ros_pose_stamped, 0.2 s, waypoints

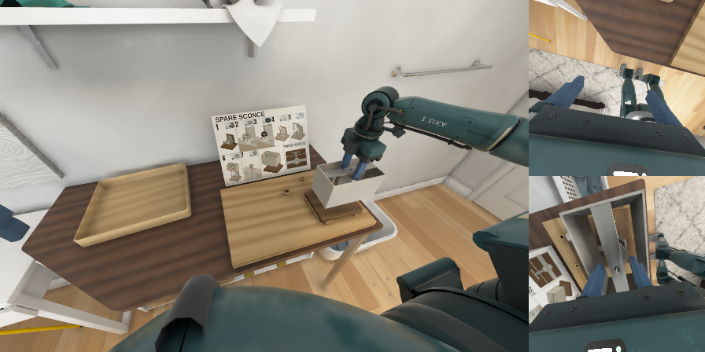R 422 -409 211, 0 0 -100, -100 3 0, 44. L 311 293 378, 0 0 -100, 0 -100 0, 110. Base. Camera 108 -26 573, 70 -23 -68, -31 -95 0
right_pose: {position: {x: 0.4223, y: -0.4094, z: 0.2114}, orientation: {x: 0.697, y: -0.717, z: 0.001, w: 0.000}}
right_gripper: {position: 0.0437}
left_pose: {position: {x: 0.3112, y: 0.2925, z: 0.3784}, orientation: {x: 1.000, y: 0.000, z: 0.000, w: 0.000}}
left_gripper: {position: 0.1100}
base: {forward: 0.0000, left: 0.0000, turn_left: 0.000}

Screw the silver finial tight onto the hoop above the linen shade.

right_pose: {position: {x: 0.4223, y: -0.4094, z: 0.2224}, orientation: {x: 0.697, y: -0.717, z: 0.000, w: 0.000}}
